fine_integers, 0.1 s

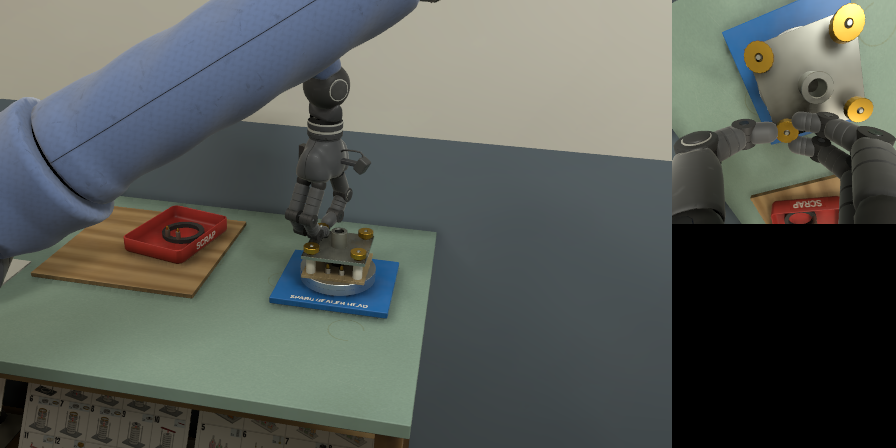R 483 -693 83, 0 0 -100, -73 68 0, 12, tips 0 -18 158, 15 17 159, -15 16 159. Base. Camera -600 -508 620, 89 -17 -43, -17 -98 4
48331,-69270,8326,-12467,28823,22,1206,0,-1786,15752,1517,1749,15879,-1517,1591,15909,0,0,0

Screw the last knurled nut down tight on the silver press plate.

48247,-69298,8396,-7260,30496,-57,0,0,214,14452,1517,249,15079,-1517,-95,15010,-4,0,1
